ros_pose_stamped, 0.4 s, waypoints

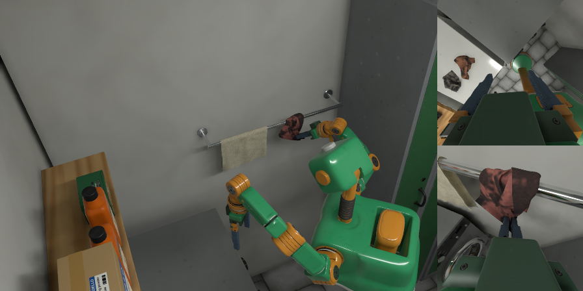R 328 -473 1178, 73 -29 -62, -43 -90 -8, 5. L 337 181 1278, 0 0 -100, 0 -100 0, 80. Camera -15 921 2356, 36 -67 -65, -91 -41 -9
right_pose: {position: {x: 0.3276, y: -0.4731, z: 1.1777}, orientation: {x: 0.874, y: -0.215, z: 0.431, w: 0.060}}
right_gripper: {position: 0.0051}
left_pose: {position: {x: 0.3367, y: 0.1806, z: 1.2778}, orientation: {x: 1.000, y: 0.001, z: 0.000, w: 0.000}}
left_gripper: {position: 0.0800}

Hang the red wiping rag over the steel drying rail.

right_pose: {position: {x: 0.3272, y: -0.4727, z: 1.1774}, orientation: {x: 0.875, y: -0.216, z: 0.430, w: 0.059}}
right_gripper: {position: 0.0506}
left_pose: {position: {x: 0.3367, y: 0.1806, z: 1.2778}, orientation: {x: 1.000, y: 0.001, z: 0.000, w: 0.001}}
